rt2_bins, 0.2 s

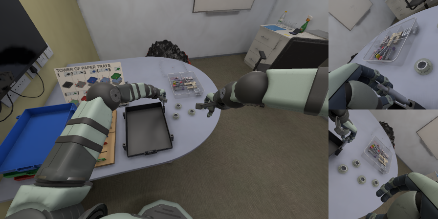R 503 -98 309, 0 0 -100, 100 10 0, 30, tips 13 18 105, 20 60 105, 5 61 105, -9 34 55. L 716 137 124, 11 -12 -99, -98 15 -13, 2, tips 12 -33 103, 21 -53 106, 5 -43 104, -8 -36 47. Base. Camera 133 16 705, 65 12 -75, 19 -98 0

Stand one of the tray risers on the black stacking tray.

0 128 128 128 128 128 128 160 128 128 128 128 128 128 128 128 128 128 128 128 128 128 124 128 128 128 255 128 128 128 128 129 128 128 128 128 128 128 128 128 128 128
